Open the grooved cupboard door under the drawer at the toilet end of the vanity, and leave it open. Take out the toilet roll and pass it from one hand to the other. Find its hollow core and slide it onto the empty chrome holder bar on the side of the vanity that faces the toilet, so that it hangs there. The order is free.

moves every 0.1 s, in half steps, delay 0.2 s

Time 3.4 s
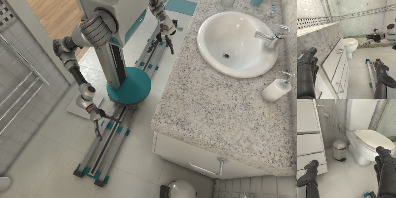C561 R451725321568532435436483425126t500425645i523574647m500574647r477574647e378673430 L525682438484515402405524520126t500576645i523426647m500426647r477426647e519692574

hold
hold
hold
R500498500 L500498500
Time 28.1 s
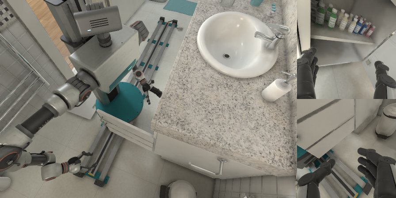C561 R419767285568564536542507409051t500465645i523533647m500534647r477533647e377648272 L520775404557536426435464433126t500576645i523426647m500426647r477426647e451732517

R561402511503490500500 L514456543492510517500e475462521
R560404509503492500500 L513458539493510516500e489466523
R556410511503492500500 L511466535495508514500
R550418511503492500500 L509472528496506513500
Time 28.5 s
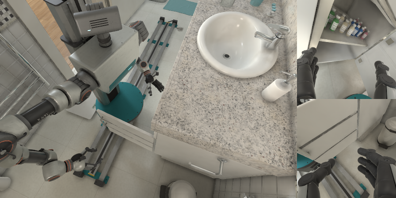C561 R432746288564564542548508413051t500465645i523533647m500534647r477533647e386627276 L523765414545537419436450441126t500576645i523426647m500426647r477426647e450723526

R541436509503494500500 L508476521496504510500
R530454506503496500500 L506484517496504507500
R514476502 L505490510e504492507
L501496501500500500500e499498501
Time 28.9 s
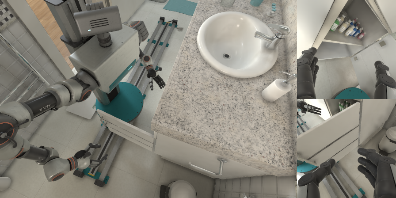C561 R442730290562564546552510415051t500465645i523533647m500534647r477533647e395611282 L524760420538539416439442446126t500576645i523426647m500426647r477426647e454717533

L499500499e499500499
Le499500499
R500500500
hold
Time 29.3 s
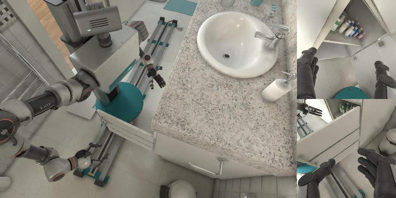C561 R443728290562564546553511416051t500465645i523533647m500534647r477533647e397608284 L525759421537539415439442447126t500576645i523426647m500426647r477426647e455715534

B500500495
B500500486
B500500475
B500500465
